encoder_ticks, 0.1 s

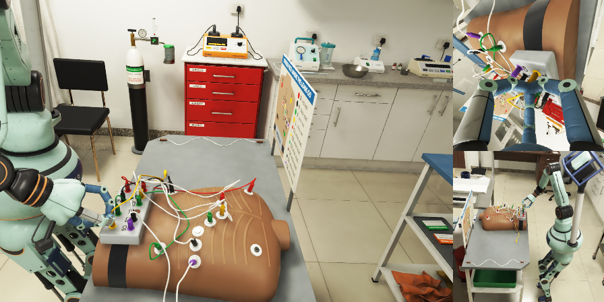R joints 67 31 119 67 59 107, 317 -313 145, 65 34 -68, -60 77 -20, 0, tips 0 -9 133, 6 3 131, -6 6 134. Torso joints 303. Base. Camera 538 -828 631, 5 86 -50, 100 -2 6
2813,2402,3400,2814,2724,3261,0,0,-9,133,6,3,131,-6,6,134,303,0,0,2048

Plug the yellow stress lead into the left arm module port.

2809,2411,3400,2820,2718,3252,0,0,1,126,-3,-1,124,6,-4,123,303,0,0,2048
